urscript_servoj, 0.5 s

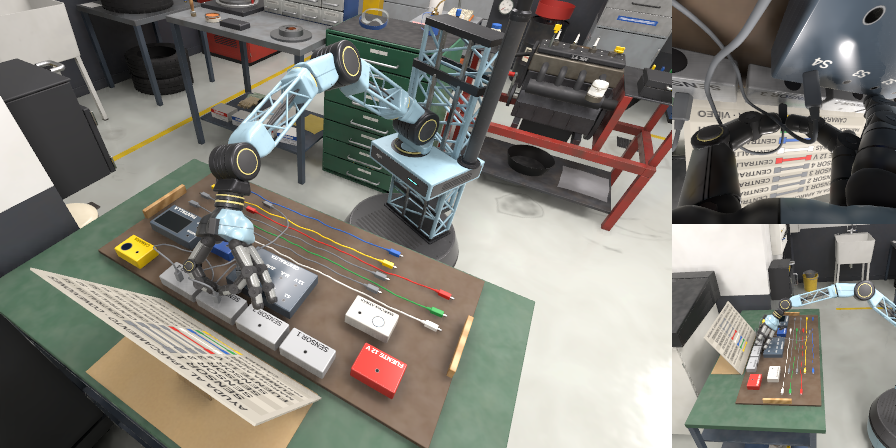R joints 1 51 36 60 -3 34 -119, 1003 389 67, 47 56 -68, -72 69 7, 4, tips 0 -16 158, 30 108 169, 0 12 160, -30 99 174. Torso joints 240. Base. Camera 1082 889 704, -44 -58 -68, -83 56 5
servoj([0.0149, 0.8830, 0.6294, 1.0448, -0.0502, 0.6011, -2.0709])
rq_move(248)
set_thumb([0.000, -0.016, 0.158])
set_index([0.030, 0.108, 0.169])
set_middle([0.000, 0.012, 0.160])
set_ring([-0.030, 0.099, 0.174])
set_torso([0.240])
set_base([0.000, 0.000, 0.0000])

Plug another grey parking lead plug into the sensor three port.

servoj([-0.0111, 0.8873, 0.6088, 1.0047, -0.0675, 0.6387, -2.0588])
rq_move(223)
set_thumb([0.000, -0.022, 0.158])
set_index([0.030, 0.126, 0.155])
set_middle([0.000, 0.020, 0.160])
set_ring([-0.030, 0.124, 0.158])
set_base([0.000, 0.000, 0.0001])
